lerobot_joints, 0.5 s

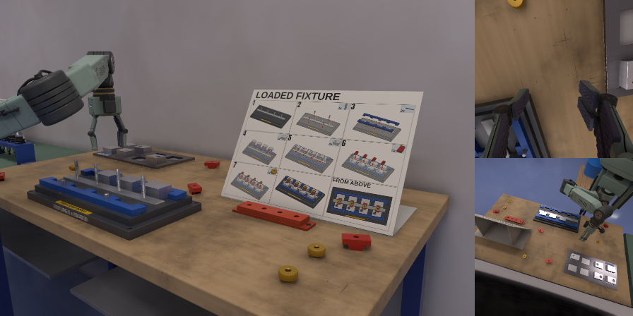R joints 52 105 -69 117 -66 101 -31, 610 71 961, 0 0 -100, 98 21 0, 74. Torso joints 598. Base. Camera 448 -1133 1164, 44 87 -22, 89 -46 -2
{"j1.pos": 51.7, "j2.pos": 105.4, "j3.pos": -68.6, "j4.pos": 117.3, "j5.pos": -66.1, "j6.pos": 101.2, "j7.pos": -31.3, "grip.pos": 61, "t1.pos": 597.6, "forward.pos": 0.0, "left.pos": 0.0, "turn_left.pos": 0.0}

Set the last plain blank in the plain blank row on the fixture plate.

{"j1.pos": 26.9, "j2.pos": 106.1, "j3.pos": -74.2, "j4.pos": 103.9, "j5.pos": -70.1, "j6.pos": 100.8, "j7.pos": -69.4, "grip.pos": 61, "t1.pos": 596.6, "forward.pos": 0.0, "left.pos": 0.0, "turn_left.pos": 0.0}
